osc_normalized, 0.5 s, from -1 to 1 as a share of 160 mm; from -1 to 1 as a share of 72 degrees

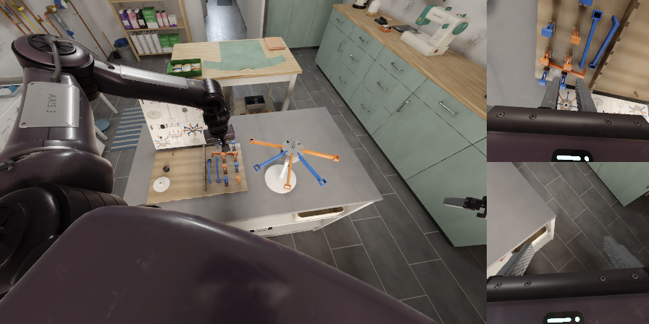R 431 -466 1224, 51 -23 -83, -12 -97 20, 110. L 498 278 1049, 18 11 -98, -62 79 -3, 24. Base. Head 22 57. Camera 120 25 1610, 50 20 -84, 37 -93 0

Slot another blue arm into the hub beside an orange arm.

[-0.001, 0.002, 0.001, 0.000, 0.000, 0.000, -1.00, -0.038, 0.250, -0.462, 0.030, -0.005, -0.099, 0.57, 0.000, 0.000, 0.000, 0.000, 0.000]
